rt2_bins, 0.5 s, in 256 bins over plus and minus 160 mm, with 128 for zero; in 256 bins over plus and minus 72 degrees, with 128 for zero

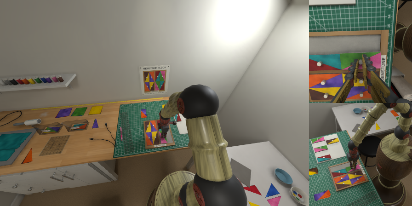R 470 -44 45, -1 0 -100, -99 16 1, 10. Base. Camera 56 166 863, 69 -22 -69, -30 -95 0

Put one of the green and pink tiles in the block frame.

0 129 130 124 128 128 128 255 128 128 128
